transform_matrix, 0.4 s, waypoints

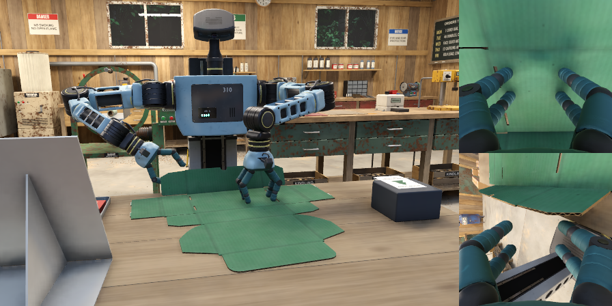R 334 -174 55, 6 80 -60, 21 -60 -77, 57, tips 19 -37 132, 19 37 131, -19 36 131, -19 -36 131. L 503 60 17, 0 0 -100, 7 -100 0, 57, tips 18 37 131, 19 -37 131, -19 -37 131, -19 37 131. Base. Camera 1435 -177 334, -97 16 -20, 17 99 -1
right matrix: 0.975 0.214 0.063 0.334 0.080 -0.601 0.795 -0.174 0.208 -0.770 -0.603 0.055; gripper: 0.057; thumb: 0.019 -0.037 0.132; index: 0.019 0.037 0.131; middle: -0.019 0.036 0.131; ring: -0.019 -0.036 0.131
left matrix: 0.997 0.071 0.003 0.503 0.071 -0.997 -0.004 0.060 0.002 0.004 -1.000 0.017; gripper: 0.057; thumb: 0.018 0.037 0.131; index: 0.019 -0.037 0.131; middle: -0.019 -0.037 0.131; ring: -0.019 0.037 0.131
base: 0.000 0.000 0.000

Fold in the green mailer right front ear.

right matrix: 0.967 0.245 0.077 0.403 0.088 -0.596 0.798 -0.155 0.241 -0.765 -0.597 0.080; thumb: 0.019 -0.037 0.131
left matrix: 0.998 0.069 -0.001 0.503 0.069 -0.998 -0.002 0.059 -0.001 0.002 -1.000 0.009; gripper: 0.060; thumb: 0.018 0.036 0.132; index: 0.019 -0.039 0.131; middle: -0.019 -0.032 0.131; ring: -0.019 0.040 0.132
